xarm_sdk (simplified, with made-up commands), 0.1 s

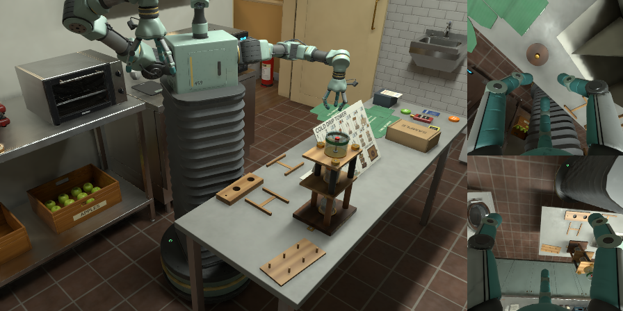R 364 -266 607, 0 0 -100, 0 100 0, 142, tips 0 -82 147, 71 41 147, -71 41 147. L 115 656 206, 0 0 -100, 97 25 0, 47, tips 0 32 147, 27 -16 147, -27 -16 146. Base. Camera 1613 -507 1001, -80 33 -51, 38 92 -1
right.set_servo_cartesian([363.7, -266.3, 607.0, 180.0, 0.0, -180.0])
right.set_gripper_position(850)
right.move_thumb(0.0, -81.8, 146.7)
right.move_index(70.7, 40.8, 146.7)
right.move_middle(-70.7, 40.8, 146.7)
left.set_servo_cartesian([115.3, 655.8, 205.7, -179.9, 0.1, 104.7])
left.set_gripper_position(282)
left.move_thumb(0.0, 31.6, 146.6)
left.move_index(27.2, -15.7, 147.0)
left.move_middle(-27.4, -15.8, 146.4)
base.move(0.0, 0.0, 0.0)

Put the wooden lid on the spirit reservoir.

right.set_servo_cartesian([363.5, -266.5, 607.0, 179.9, 0.0, -180.0])
left.set_servo_cartesian([97.8, 668.1, 139.0, -180.0, 0.1, 104.6])
left.set_gripper_position(280)
left.move_thumb(0.0, 31.1, 146.8)
left.move_index(26.9, -15.7, 146.8)
left.move_middle(-26.7, -15.4, 146.7)
base.move(0.0, 0.1, 0.0)
